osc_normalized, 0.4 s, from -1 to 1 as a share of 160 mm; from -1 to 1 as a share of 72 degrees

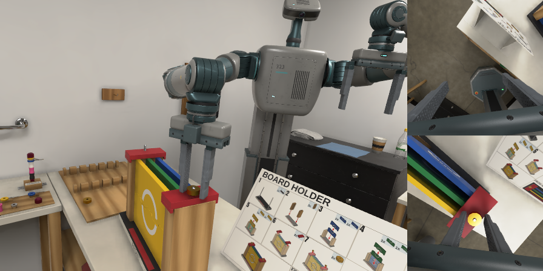R 763 -348 286, 0 0 -100, 39 92 -1, 42. L 504 135 495, 0 0 -100, 0 -100 0, 128. Base. Camera 1304 -317 551, -97 -4 -24, -6 99 10

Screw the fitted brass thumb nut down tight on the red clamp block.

[0.000, -0.002, -0.002, -0.001, -0.005, -0.023, 1.00, 0.000, 0.000, 0.000, 0.000, 0.000, 0.000, -1.00, 0.000, 0.000, 0.000]
